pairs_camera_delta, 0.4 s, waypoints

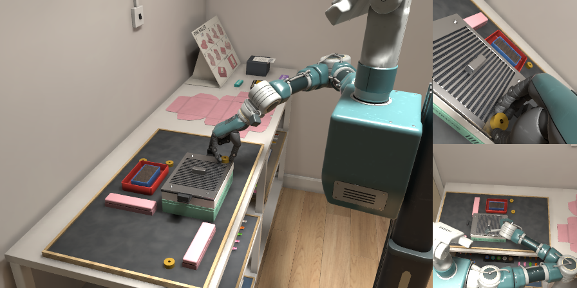R 25 39 1256, -2 88 48, -99 -8 12, 17, tips 14 29 124, 24 61 126, 6 61 125, -10 43 56, -22 42 51. Base. Camera 743, 2 -88 -48

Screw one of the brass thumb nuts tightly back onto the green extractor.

position x=+0 y=+0 z=+1 rotation rx=-0.6 ry=+20.0 rz=+10.8 grip=-15 thumb thumb_x=+4 thumb_y=+18 thumb_z=-5 index index_x=-2 index_y=-10 index_z=-3 middle middle_x=+0 middle_y=-9 middle_z=-4 ring ring_x=+0 ring_y=+0 ring_z=+0 little little_x=+0 little_y=+0 little_z=+0 | base forward=+0 left=+0 turn_left=+0.0
